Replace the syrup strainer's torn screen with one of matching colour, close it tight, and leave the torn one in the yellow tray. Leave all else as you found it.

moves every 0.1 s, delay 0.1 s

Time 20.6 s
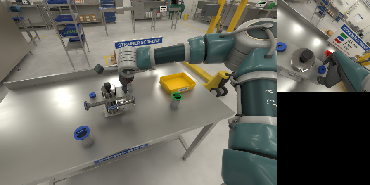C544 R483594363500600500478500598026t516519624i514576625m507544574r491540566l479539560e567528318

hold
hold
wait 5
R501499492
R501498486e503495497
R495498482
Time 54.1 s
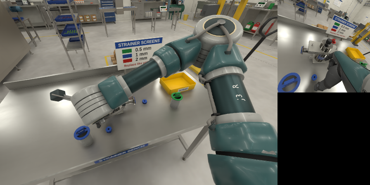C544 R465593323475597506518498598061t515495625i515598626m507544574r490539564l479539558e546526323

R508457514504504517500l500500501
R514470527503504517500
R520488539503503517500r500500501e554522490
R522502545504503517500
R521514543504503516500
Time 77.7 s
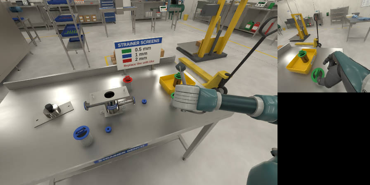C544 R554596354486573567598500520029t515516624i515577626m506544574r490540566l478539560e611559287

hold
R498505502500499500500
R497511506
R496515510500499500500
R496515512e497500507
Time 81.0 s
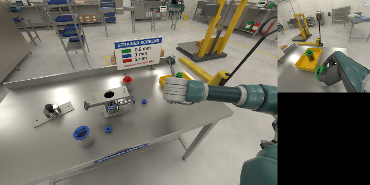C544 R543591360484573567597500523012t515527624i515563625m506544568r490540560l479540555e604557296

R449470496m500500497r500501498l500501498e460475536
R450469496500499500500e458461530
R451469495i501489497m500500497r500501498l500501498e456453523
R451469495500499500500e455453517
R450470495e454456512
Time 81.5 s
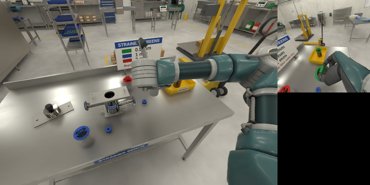C544 R518576359484573566597500524012t515527624i515563625m507544564r490541557l478541552e583541314

R450470496500499500500m500501499r499502499l500501499e453452504
R451470495500499500500e452450496
R449472495e450450490
R447479495500498500500e447456487
R445490495e443464485
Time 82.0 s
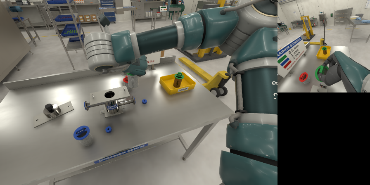C544 R492561357483573566597500526012t515527624i515563625m507545562r490542556l478542551e557516315

R445503495e441474486
R449513495501499501500e445490493
R457520496e455505501
R471523497500499500500
R485521498
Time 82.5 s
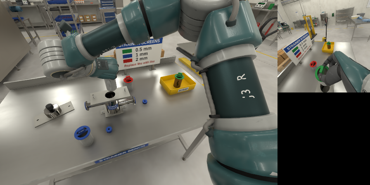C544 R467567356481573566596500527012t515527624i515563625m507545562r490543556l478542551e529506311

R495514498500499500500
R499506498
hold
hold
hold
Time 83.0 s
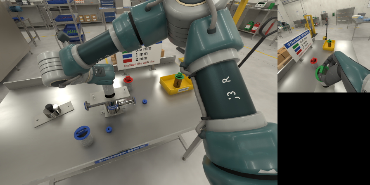C544 R464572356481573566596500528012t515527624i515563625m507545562r490543556l478542551e523509313

hold
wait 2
R500503497
R500507495
R500510496
R500511497
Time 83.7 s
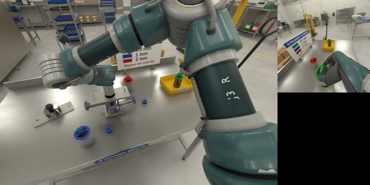C544 R465573356481573566596500528012t515527624i515563625m507545562r490543556l478542551e523510313

R499512498
R499510499
R499506499
hold
hold
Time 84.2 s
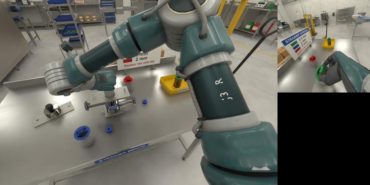C544 R465578355481573566596500528012t515527624i515563625m507545562r490543556l478542551e522512314

hold
R500507498
R500516498
R499524499
R499526499
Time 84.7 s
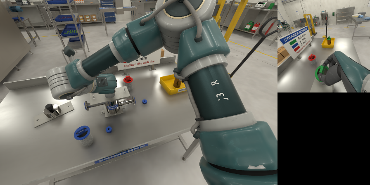C544 R465583355481573566596500528012t515527624i515563625m507545562r490543556l478542551e521514315

R500526498
R500522498
R499516498
R499510498
R499505498
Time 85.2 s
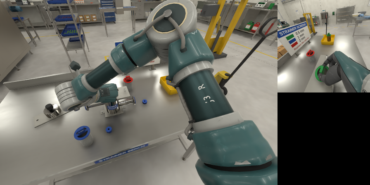C544 R465594355481573566596500528012t515527624i515563625m507545562r490543556l478542551e518520318

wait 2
Rt501505499i501494499
Rt499500500i500499500
Rt500499500i500501500
Rt500498500i500501500
Rt500498500i500502500
R500498498500499500500t500497500i500503500
R501491494t500492500i500510499m500499504r500500503l500499503
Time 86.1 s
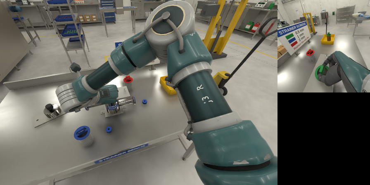C544 R465595355481573566596500528016t516525624i515566626m507545562r490543556l478542551e518521318

R502483490t500487500i500514499m500498507r500499504
R499477487500499500500t500483500i500517500m500499508r500498507l501498506
R492475487500496500500t500482500i500518500m500500507l501499503
R478476492501490500500t500481500i500518500m500500505r500500504l501498503
R463479497501485501500t500488500r500500502l501499503e491490491
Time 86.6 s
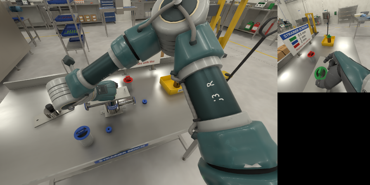C544 R463585350477573565594500533047t515504624i515589625m507544572r490541563l478540556e520516316

R454482500501482501500r500500502
R451485500500480500500i500502500r500500502
R450490500501480501500r500500502l500500501
R449494500501480501500
R447497500501480501500
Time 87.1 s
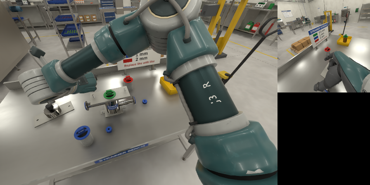C544 R438578351457572554579501562061t515495624i515599625m507543574r490541566l479539559e514513313

R447499500501480501500e486522508
R449503500501480501500e490536516
R452506501500480501500e493545519
R458511501501480502500e495545517
R464516501501480502500e498544515
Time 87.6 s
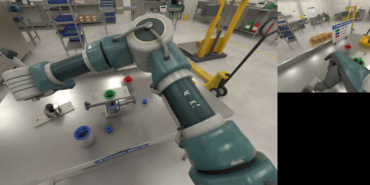C544 R411579351440572536552501585061t515495624i515599625m507543574r490541566l479539559e507526317

R471524501501480501500e502541513
R477531501501480501500e505536511
R485538501501480502500
R491543501500480502500
R497547501500481501500
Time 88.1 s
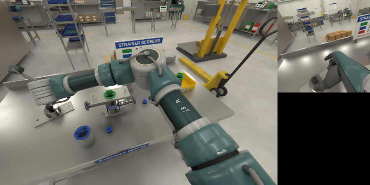C544 R398594352430570513519500598061t515495624i515599625m507543574r490541566l479539559e508545323

R500545500501483501500
R501536500501487501500
R501524500500491501500
R501512499
hold
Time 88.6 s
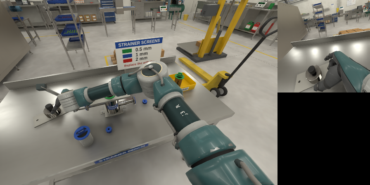C544 R397611352427569497495500600061t515495624i515599625m507543574r490541566l479539559e513557326

hold
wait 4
Rm500500501
Rt500498500i503502500m499501512
Rt500496500i506505500m498511533
Rt500494499i507506499m499540547
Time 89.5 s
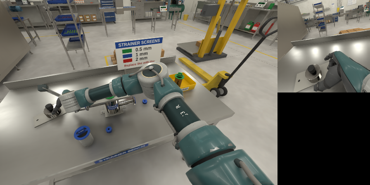C544 R397612352427569497495500600063t515494624i517600625m506543581r490541566l479539559e513558326

Rt500495499i506505499m501559537
Rm502547518
Rm501528503
Rm500510499
Rm500505499
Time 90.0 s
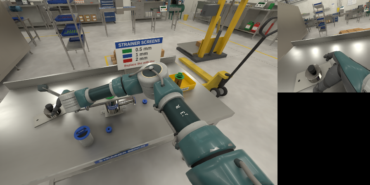C544 R397612352427569497495500600096t515488623i524606624m506603626r490541566l479539559e513558326

R497502499t500507501i500495501m500497499
R491507499500501499500m500495500
R485512498i500495501m500495500
R481515497500502500500t500504501i500497501
R480517497t499500500i500497500m500497500e481525491
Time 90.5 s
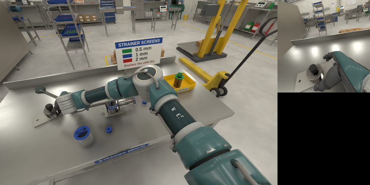C544 R393615352428569497496500600091t515495624i524601625m506601625r490541566l479539559e509560325

R480517498i500498500m500498500e482529490
R484516499t500499500e485527490
R487511498e488520491
R492507498e492514493
R497503499e496506497
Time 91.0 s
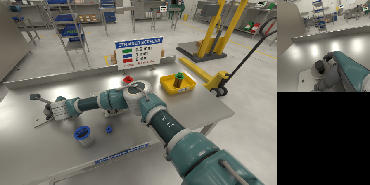C544 R385623351428569498497501600088t515495625i524598626m506599625r490541566l479539559e501571320

hold
hold
R500499499
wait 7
R501500499
hold
hold
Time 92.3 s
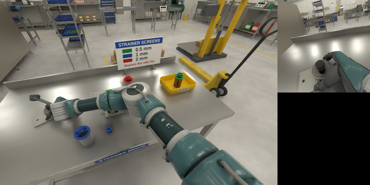C544 R384624352428569498498500600088t515495625i524598626m506599625r490541566l479539559e500573320

hold
Rt500504500i500496500m500495500
hold
Rt500504500i500496500m500495500
Rt500504500i500496500m500495500
Rt500504500i500496500m500495500
Ri500496500m500495500
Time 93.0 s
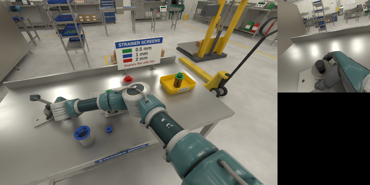C544 R384624352428569498498500600078t515500625i523593626m506593625r490541566l479539559e500573320

Rt500503500i500496500m500495500
Rt500503500i500496500m500495500
Rt500503500i500496500m500495500
Rt500499500i500496500m501500500
Ri500496500m500501500
Rt500515500i500494500m500493499r500500499l500501499
Rt501532496i499486499m499484497r500500497l501501498
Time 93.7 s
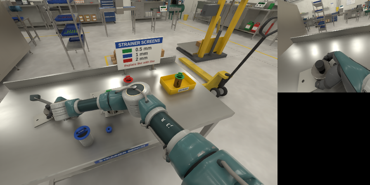C544 R384624352428569498498500600068t515503625i524586626m506587625r490541566l479539559e500573320

Rt503545491i498479497m499478495l501500497
R501494499t503543491i498478497r500500497l501500497
R501486500t503543490i499476496m500476494r500500497e503500501
R504477500t504543490r500500497l500500498e506495504
R509469499501501500500i499477497r500500497l500500498e510486507
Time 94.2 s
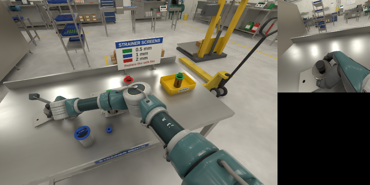C544 R385622351428569498498501600063t512507625i523584625m506585625r490541562l479539556e501573319

R519462500501502500500e516481511
R528459501500504501500t508544490m499477495r500501497l500501498e524479513
R535459502500505501500e531475514
R537459502500505500500
R537458502500505500500r500501498l500501498
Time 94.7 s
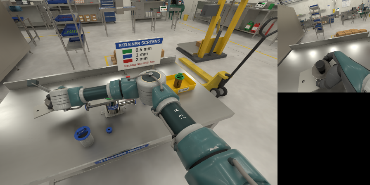C544 R397603352428569503504500600063t514506625i523584625m506585625r490541558l479540553e512563325

R537456502500505500500
R538458502500505500500
R539459502500505500500r499501499l500501500
R542464502500505500500
R546470502500505500500
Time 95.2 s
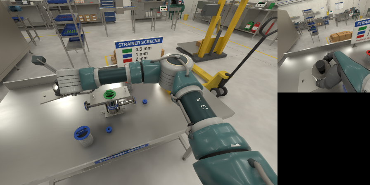C544 R417583353428569509513500599063t514506625i523584625m505585625r490542556l478542551e528551329

R549478503500506500500
R552486503500506500500
R553495503500506500500
R553502503500505500500
R552507503500505500500
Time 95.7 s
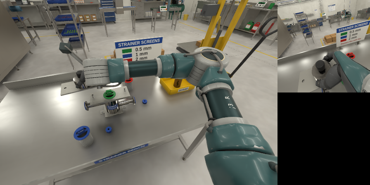C544 R443576355429569517523500597063t514506625i523584625m505585625r489543556l478542551e550546327

R550509502500505500500e545506488
R542510501500504500500e537506488
R530511500500503500500e528507490
R518515500e516507493
R507515499e506509497
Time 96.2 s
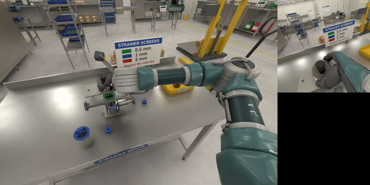C544 R464583357431569522530500595063t514506625i523584625m505585625r489543556l478542551e571550322

R501510499e502506499
hold
hold
R501497498
hold
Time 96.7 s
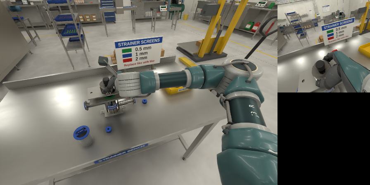C544 R465586357431569522530500595063t514506625i523584625m505585625r489543556l478542551e573552321

R500498498
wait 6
R499497498
hold
hold
hold
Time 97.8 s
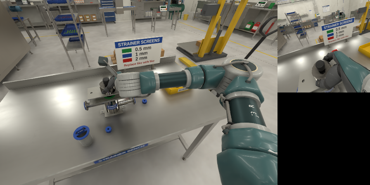C544 R465586357431569522530500595063t514506625i523584625m505585625r489543556l478542551e573552321

R500500498500501499500
R500502498499501499500
hold
R499500499
hold
R499499497
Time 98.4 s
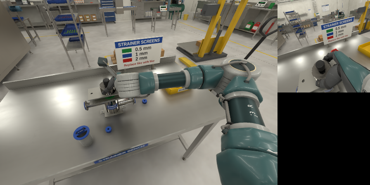C544 R465588357432570522531501595063t514506625i523584625m505585625r489543556l478542551e572552322

R500499497
R501499497
R501499498
R501499498
R501499499
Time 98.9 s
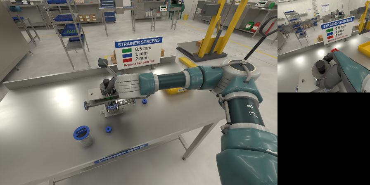C544 R465588356432570522531501595063t514506625i523584625m505585625r489543556l478542551e572553322

R500499500
R500500499
R499501498
hold
hold
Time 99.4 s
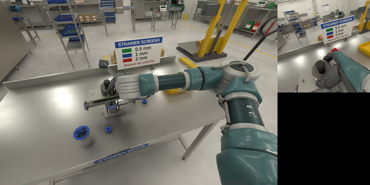C544 R465590357432570522531501595063t514506625i523584625m505585625r489543556l478542551e572553322

R500498498
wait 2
R500501498
R499505498
R499508498
R499506498
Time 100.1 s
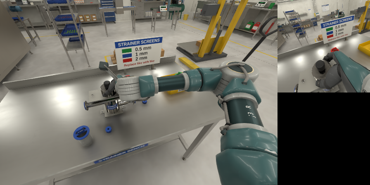C544 R465591356432570522531501595063t514506625i523584625m505585625r489543556l478542551e572554322

R500503498
hold
R500501498500500500500
hold
hold
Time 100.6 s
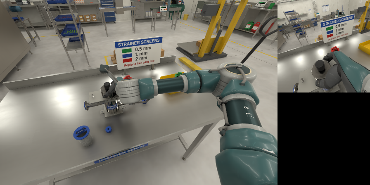C544 R465593357431569522531500595063t515507625i523584625m506585625r489543556l478542551e572556322

hold
hold
R500498498500500500500
hold
hold
hold
R500498498
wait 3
R499501499t503532495i499484498m500484496
R499502499t501509500i500495500m500495500
Rt500499500i500501500m500501500
Rt500499500i500502500m500502500
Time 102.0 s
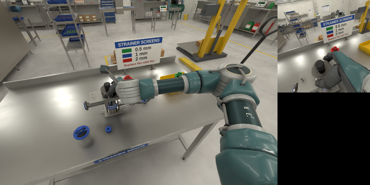C544 R465593357431569522530500595064t516506625i524585625m506585625r489543556l478542551e572556322

Rt500499500i500502500m500502500
R499500499t500499500i500502500m500502500
R504495498t500494499i500506500m500506500r500499502l500499501
R510489496t499491499i500511500m500514500r500500504l501498503
R516483495t499492500i500510500m500513500r500499504l501498506
R519480494m500506500r500498507l500500504
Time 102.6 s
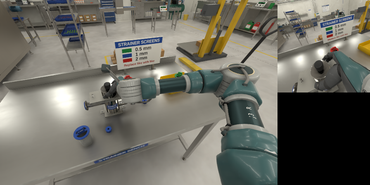C544 R467592356431569522531500595079t516498624i524593626m506593625r490542558l478541552e574555321

R522478497t500500501l500500502
R524476500t500501500r500499504l500500502
R525476503m500499500
R524477504r500500501
R518482504l501500501
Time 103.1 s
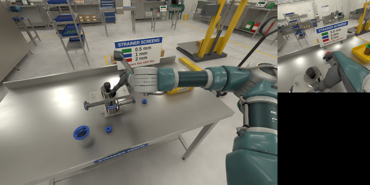C544 R479581356431569522531500595089t515495624i524599625m506599625r490540565l478540558e586551314

R512489502
R505494501l501500501
hold
Rl500499501
R499500498
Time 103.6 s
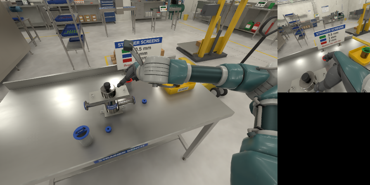C544 R485575357431569522530500595089t515495624i524599625m506599625r490540566l479540559e591550310

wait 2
Rm500499500
Rt500498500i498502500m499486498
Rt500496499i494505499m498459483
Rt500494499i492506498m499452464
Rt500495499m501463454
hold
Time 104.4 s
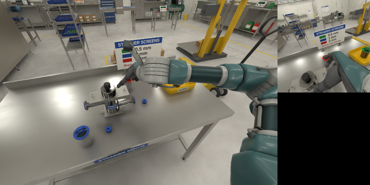C544 R485575357431569522530500595075t515491624i518603625m505560608r490540566l478539559e591550310

hold
Rm501499495
hold
hold
R505499502500498497500t500510501i499488502
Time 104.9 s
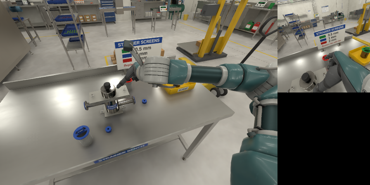C544 R485575357431569522530500595071t515488623i515605623m507544575r490540566l478539559e591550310

R511499505500496494500t500516501i499482502
R519501509500495491500t500515501i500483501
R523503511500493488500t500512500i500488500
R524507513500491486500t500513500i500488500e511498489
R522511512500491485500t500514500i500488500e509496491
